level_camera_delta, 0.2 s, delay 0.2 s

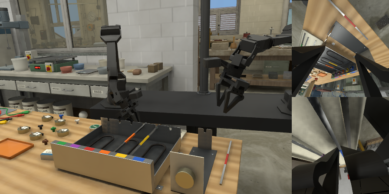R -54 419 967, 56 79 -25, 44 -3 90, 5. L 236 250 704, -37 93 0, -1 -1 -100, 66. Camera 1239, -1 28 96, 100 5 0

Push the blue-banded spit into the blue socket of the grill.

R500440496500503498496 L500500500500500500500
